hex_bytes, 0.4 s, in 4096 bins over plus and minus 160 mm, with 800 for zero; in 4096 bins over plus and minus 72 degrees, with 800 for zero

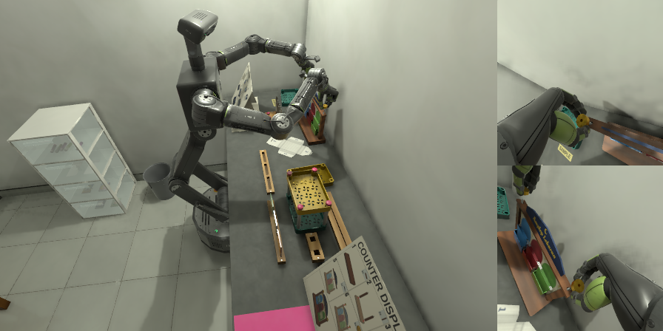R 331 687 1120, 1 100 0, 80 0 60, 20, tips 15 28 124, 24 63 125, 6 63 125, -11 43 56, -22 42 51. L 297 688 1418, 0 100 -1, -62 -1 -78, 19, tips 16 -28 124, 24 -62 125, 7 -63 125, -10 -43 56, -22 -42 51. Base. Camera 925, -6 69 72, 100 8 0

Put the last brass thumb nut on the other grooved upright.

7ED7F2806800800800F1C80080080080080080080080080080080080080080080080980C7F2800800800F43800800800800800800800800800800800800800800800800800800
